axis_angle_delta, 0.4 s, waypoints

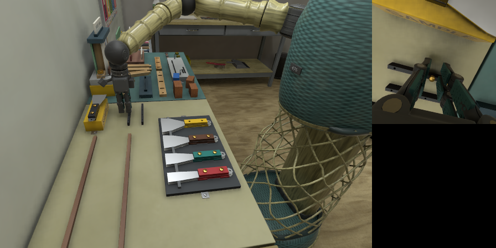R 833 -181 36, 0 0 -100, -7 -100 0, 23. Base. Camera 778 635 523, -21 -78 -59, -97 23 4

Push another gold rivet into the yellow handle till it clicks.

position: 0.0 0.0 -0.2; gripper: 0.8
base: 0.0 0.0 0.0
